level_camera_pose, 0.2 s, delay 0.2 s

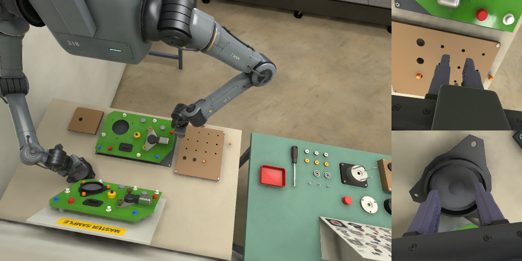R -527 1074 241, 0 100 0, 75 0 67, 50. L -19 993 418, 0 100 0, 15 0 99, 22. Base. Camera 1135, 5 92 40, 100 -5 0
R368769310500600500575500567050 L495748355500600500515500599022 B500500500

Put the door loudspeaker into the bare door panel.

R368772310500600500575500567050
